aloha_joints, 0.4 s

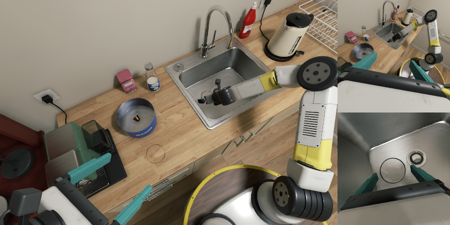R joints 38 49 37 115 61 -32 98, 678 -242 825, 53 -8 -85, -15 -99 0, 110. L joints -18 -23 -43 93 25 97 97, 352 271 1369, 33 -68 -66, -89 -45 2, 110. Camera 243 182 1759, 44 -15 -88, -47 -88 -8
[-0.317, -0.394, -0.746, 1.630, 0.444, 1.693, 1.691, 1.00, 0.661, 0.852, 0.647, 2.004, 1.073, -0.557, 1.715, 1.00]

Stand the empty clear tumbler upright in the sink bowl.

[-0.318, -0.393, -0.747, 1.630, 0.445, 1.692, 1.691, 1.00, 0.696, 0.568, 0.703, 2.142, 1.366, -0.476, 1.558, 1.00]
